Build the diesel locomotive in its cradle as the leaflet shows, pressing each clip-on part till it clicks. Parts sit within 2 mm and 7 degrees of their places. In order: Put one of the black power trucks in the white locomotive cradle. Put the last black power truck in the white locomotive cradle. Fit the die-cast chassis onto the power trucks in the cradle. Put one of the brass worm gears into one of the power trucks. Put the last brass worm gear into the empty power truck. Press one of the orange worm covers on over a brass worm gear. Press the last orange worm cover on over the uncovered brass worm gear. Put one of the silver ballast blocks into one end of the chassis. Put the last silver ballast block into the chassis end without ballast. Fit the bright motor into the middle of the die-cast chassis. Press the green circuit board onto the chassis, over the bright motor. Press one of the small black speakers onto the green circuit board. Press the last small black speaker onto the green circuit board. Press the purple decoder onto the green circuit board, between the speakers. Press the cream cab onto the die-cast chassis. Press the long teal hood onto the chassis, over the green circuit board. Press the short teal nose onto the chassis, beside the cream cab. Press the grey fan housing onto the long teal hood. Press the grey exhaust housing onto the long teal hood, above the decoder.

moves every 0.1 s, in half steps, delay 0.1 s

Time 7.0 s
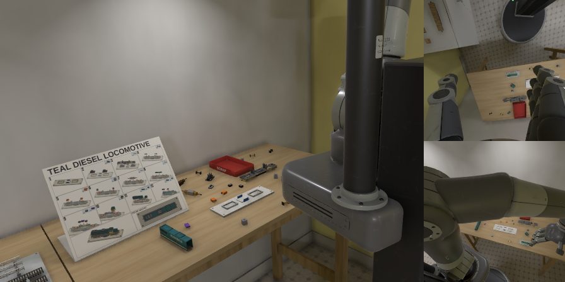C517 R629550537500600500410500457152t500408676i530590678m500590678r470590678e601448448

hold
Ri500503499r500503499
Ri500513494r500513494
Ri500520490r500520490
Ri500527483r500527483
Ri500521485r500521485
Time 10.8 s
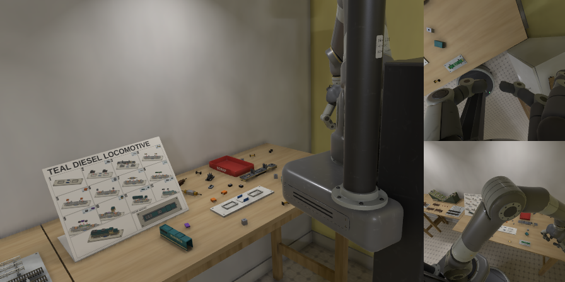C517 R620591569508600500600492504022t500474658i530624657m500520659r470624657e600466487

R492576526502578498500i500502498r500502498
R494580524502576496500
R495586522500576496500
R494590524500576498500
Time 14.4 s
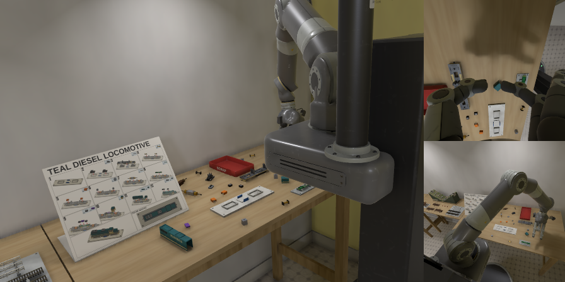C517 R571615596506599492559490420024t500475658i530623659m500522660r470622659e565480528

B538503575
B538503572
B536502566
B532502561
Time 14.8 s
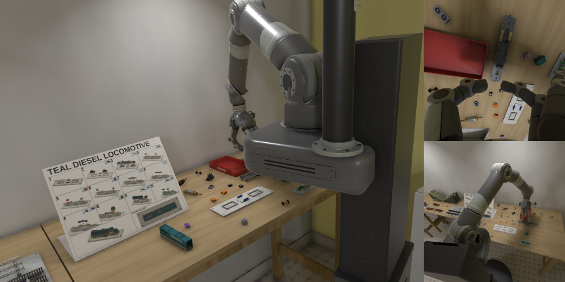C517 R521615602508599493575489435024t500475658i530623659m500522660r470622659e531480534

B528502554
R502498498 B523501543
R504498500 B516501530
B509501519
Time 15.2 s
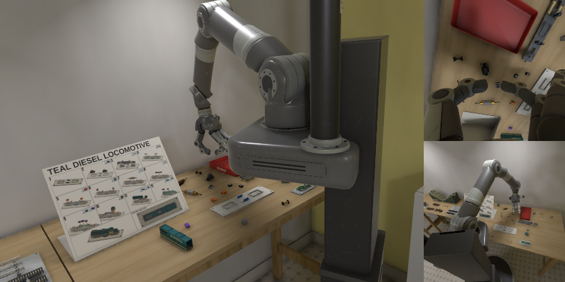C517 R488615600509599494584489447024t500475658i530623659m500522660r470622659e505480533

R506498500
hold
hold
hold
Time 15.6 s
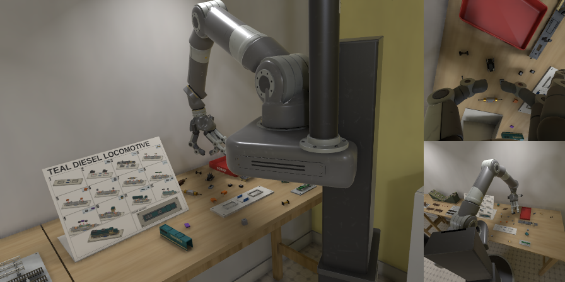C517 R485615599509599495585489449024t500475658i530623659m500522660r470622659e501480533

hold
R500500500
hold
hold
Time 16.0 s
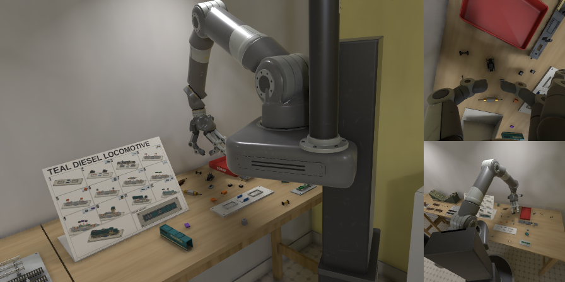C517 R485615599509599495585490449024t500475658i530623659m500522660r470622659e501480533

hold
R500492500500492500500 B500500500
R500486500500480500500
R500486500500466500500
R500492498500454500500
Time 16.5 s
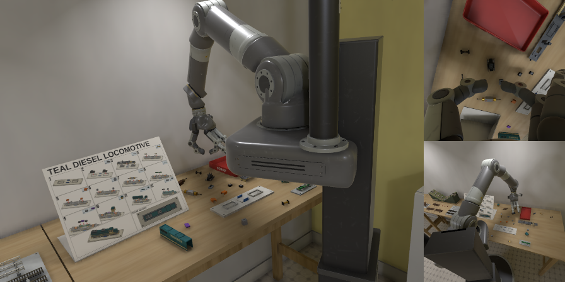C517 R485614599509599495589490455024t500475658i530623659m500522660r470622659e502479533

R498496498500442500500
R498496500500432500500
R500500500500428500500
R500502500500426500500e526490506
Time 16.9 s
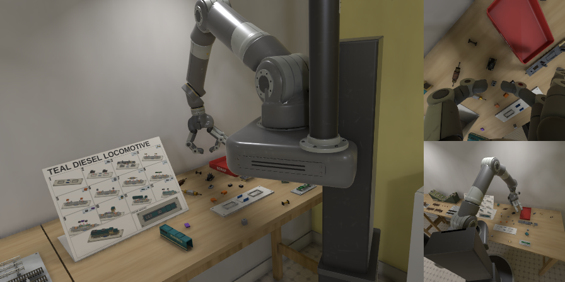C517 R484613599510599500599490497024t500475658i530623659m500522660r470622659e504476532

R500504498500426500500
R502506500500428500500
R500508500500428500500
R500508500500426500500
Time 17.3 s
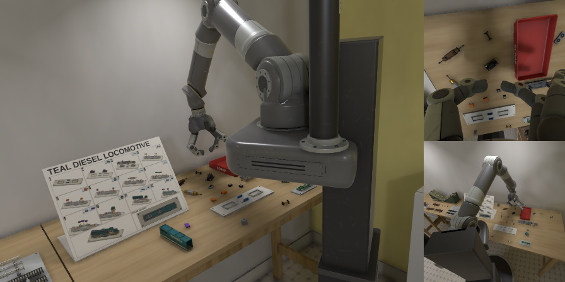C517 R485614599509599505585489552024t500475658i530623659m500522660r470622659e509474533

R502510500500426500500
R500510500500426500500e541502515
R500512500500426500500e543504517
R502514500500428502500
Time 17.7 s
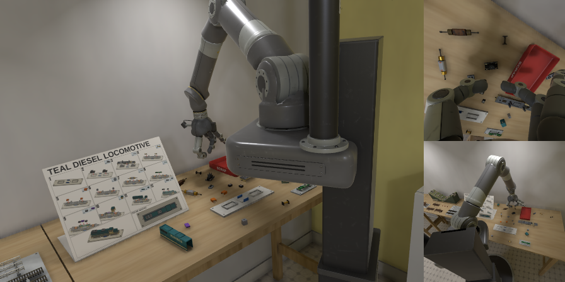C517 R484616599505599510543489590024t500475658i530623659m500522660r470623659e516474536

R500516500500428502500
R500516500500428500500
R500518500500430500500
R500520500500432500500
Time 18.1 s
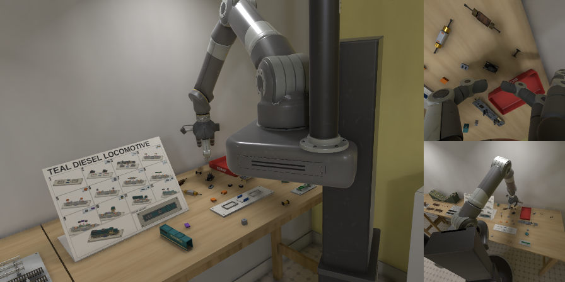C517 R484619600499599511488489599024t500475658i530623659m500522660r470623659e524476540

R502520502500434500500
R502522502498434500500
R502524502498436500500
R500526502500438502500e541538521
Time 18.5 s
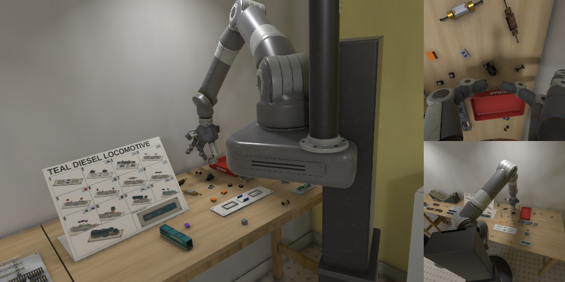C517 R484624600494599508440490579024t500475658i530623659m500522660r470623659e532482544

R500528500500442502500e537538519
R502528500500452500500e525536516
R500528500500466500500
R500528500500480500500
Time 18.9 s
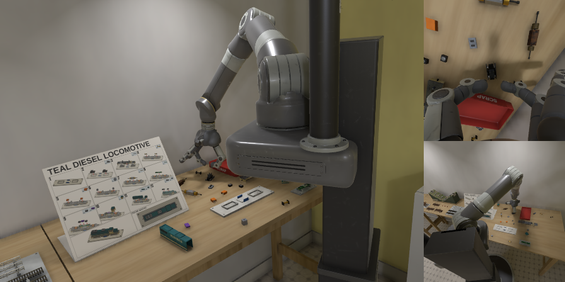C517 R484630600491599505412490546024t500475658i530623659m500522660r470623659e539490548

R498516500
R498504500502498500500
hold
hold
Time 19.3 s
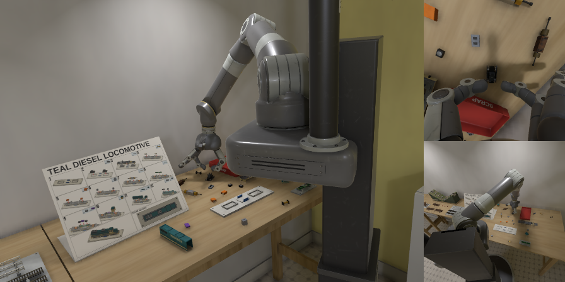C517 R484634600491599504408490537024t500475658i530623659m500522660r470623659e540494549

R500518500t500505500i500502498m500496500r500502498
R500534498m500495500
R500534498t500505500m500495500
R502520500t500504500m500495500
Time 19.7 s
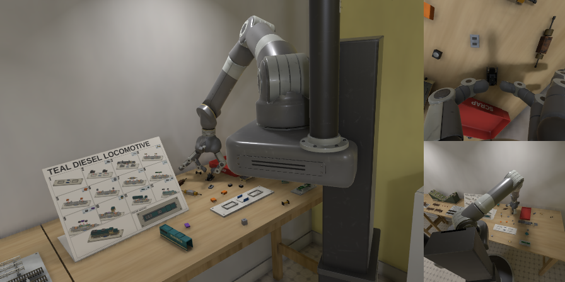C517 R484637600491599504408490537018t500478658i530622660m500520660r470622660e539496550

R502510500m500495500
Rt500503500m500495500
Rt500504500m500495500
Rt500504500m500495500
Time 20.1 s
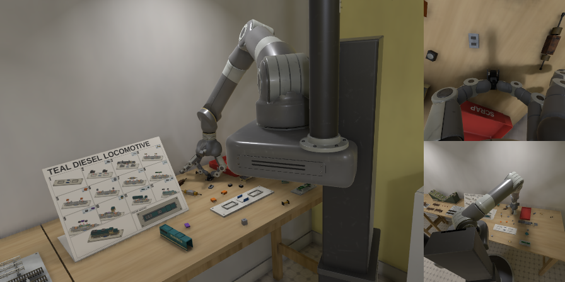C517 R484640600491599504408490537009t500482658i530622660m500514660r470622660e538498550

Rt500500499m500498499
Rt500502498i500501499m500495497r500501499
Ri500499501r500499501
Rt500503498i500498502m500494497r500498501
Rm500495498r500498501
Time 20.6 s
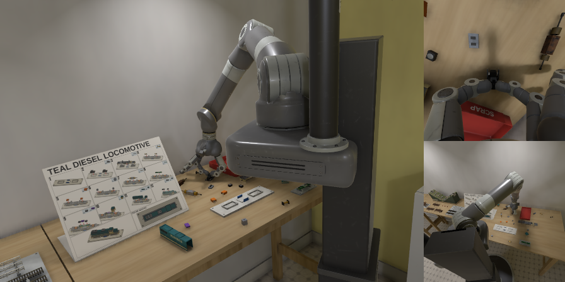C517 R484640600491599504408490537006t500483658i530620661m500512660r470620661e538498550

Rt500503499i500498501r500499501
Rr500494504
Ri500498501r500494504
Ri500495504r500497502
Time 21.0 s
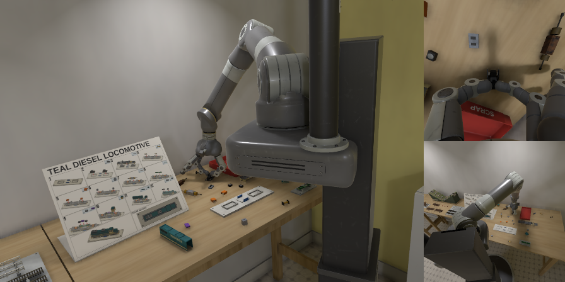C517 R484640600491599504408490538005t500483658i530617663m500511660r470618663e538498550

Rr500499501
hold
hold
R500488498i500500499r500499501
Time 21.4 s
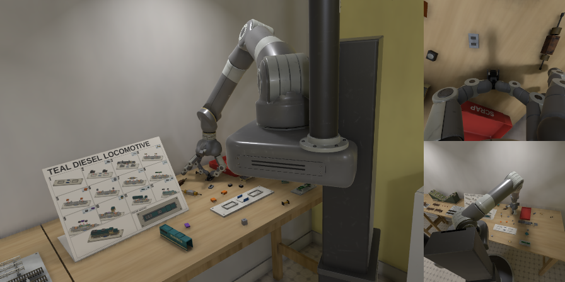C517 R484640600491599504408490538005t500483658i530613666m500511660r470613666e538498550

R504476494500502500500
R517470481500508500500t500504498i500499500m500494497
R535472462500512500500i500498502
R552478443500516500500t500505498i500496503m500493497r500499501
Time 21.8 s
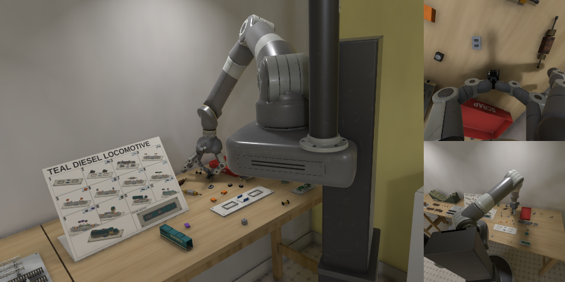C517 R486636598491599505409490540005t500483658i530612666m500511660r470613667e540493549

R567484428498522500500i500495504m500492496r500498501
R576488417498524500500t500506497i500495503m500491495
R582490411498524500500i500495503m500490495e512438467
R582492409498526498500t500507496m500489494r500495503e502444466
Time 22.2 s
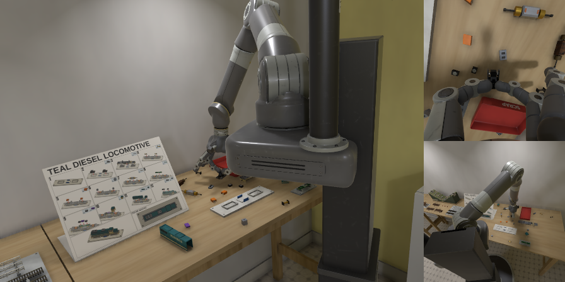C517 R500632583491599506416489554004t500483658i530608670m500511660r470610668e543479543

R582496411498526498500i500495502r500493504
R578500413498524498500t500508496i500495503m500488493r500492505
R574502419498524498500i500494503r500493504
R561506432498520498500i500494503r500494503
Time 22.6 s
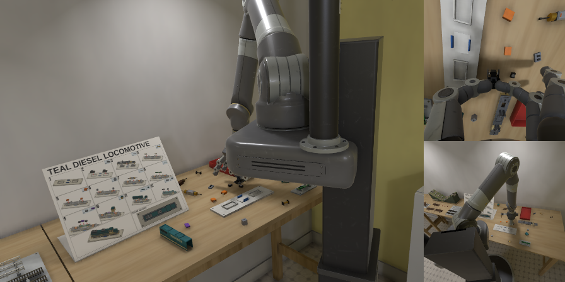C517 R518631563493599507428490569004t500484658i530601673m500511660r470604672e540468536

R548512447498516498500
R530520468498510498500i500497501r500496502
R513522485500506500500r500496502
R504516494
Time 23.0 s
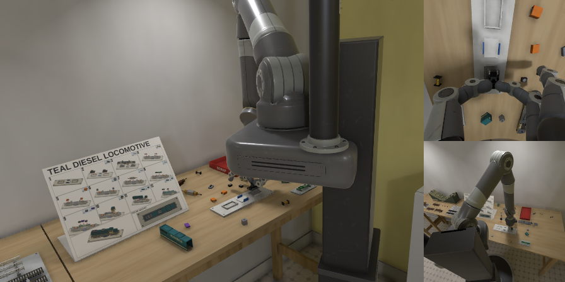C517 R529633552494600508438491577004t500484658i530596676m500511661r470598675e532467534

R502504498500500498500
R500500500
hold
hold
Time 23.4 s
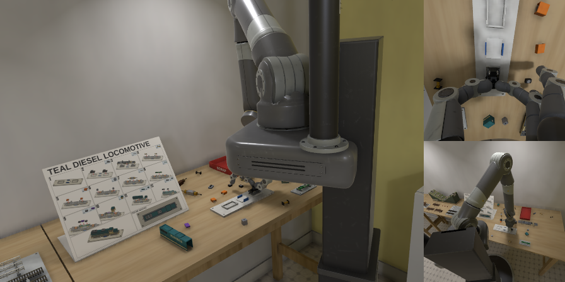C517 R530635551495600508438491578004t500484658i530595676m500511661r470595676e530468535

R500502500496500498500
R500504500494500496500
R500508500496500496500
R500510500
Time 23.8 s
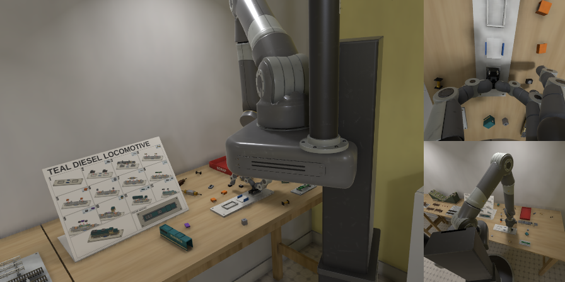C517 R530636551496600506438493578004t500484658i530595676m500511661r470595676e531469536

R500510500
R500508500
hold
hold
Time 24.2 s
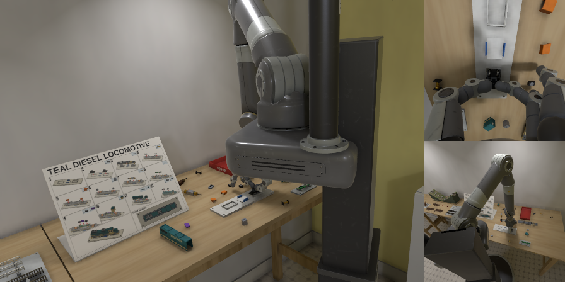C517 R530638551497600505438494578004t500484658i530595676m500511660r470595676e530470537

R500506500
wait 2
R500504500t500504498m500493497
Rt500500501m500499500
R500502500t500498500m500501500
R500500500t500497500m500503500
R500498500t500495500m500505500
R500494500i500504498m500506500r500504498
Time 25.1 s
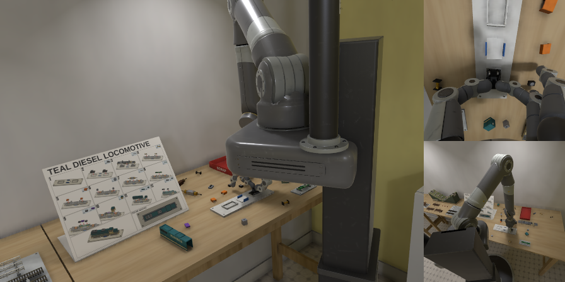C517 R530638551497600505438494578007t500482658i530595676m500512660r470595676e530471537

R496482502t500499500i500515492m500504500r500516491
R490472505500496500500i500520489r500520488
R471468510500486500500i500519488r500519487
R447468518500476500500i500514489r500514489
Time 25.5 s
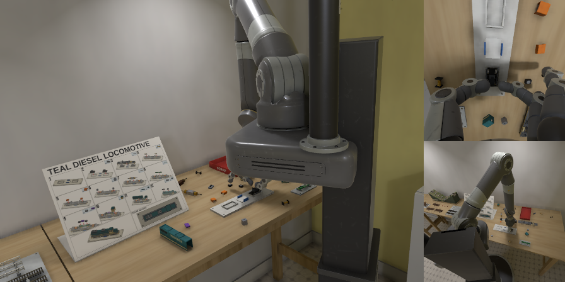C517 R529634552497600505437494578015t500480658i530608669m500518660r470608669e532467535

R420470531502466498500i500510492r500510492
R401474539504458498500
R387484540504450500500r500503498
R383494542504448500500i500501499r500502499
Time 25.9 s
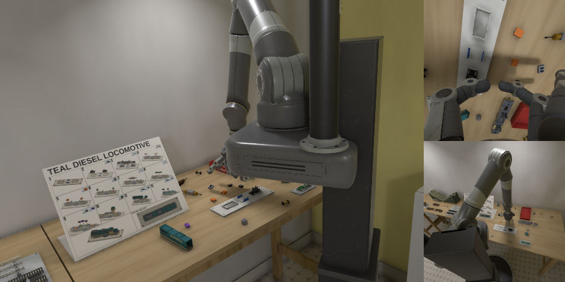C517 R512628558497600506420494560015t500480658i530624658m500518660r470623658e532464532

R383502544504448502500
R381506544504448504500e494546532
R381508544506448504500e492552534
R383510544506446504500e484558533
